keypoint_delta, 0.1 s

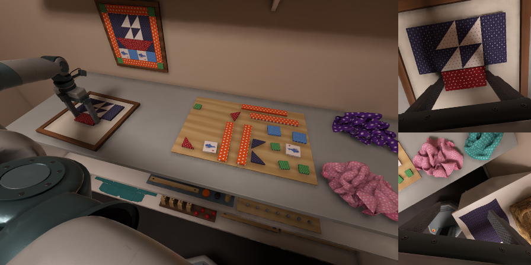R 526 312 47, 0 100 0, 60 0 -80, 128. L -539 565 628, 0 100 0, 94 0 -34, 110. Base. Head 34 47. Camera 586, 0 73 69, 100 0 0

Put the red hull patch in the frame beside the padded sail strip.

R500500500 L500500500514501495485501505
